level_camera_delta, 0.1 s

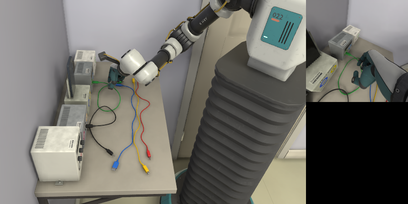R -124 703 909, -34 94 -8, -14 3 99, 8, tips 17 30 107, 18 64 108, 6 43 74, -10 40 66, -22 39 59. Base. Camera 786, 6 65 76, 100 -9 0

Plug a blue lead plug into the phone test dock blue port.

R523505544503503490501i500500500m500500500r500500500l500500500 B500500500
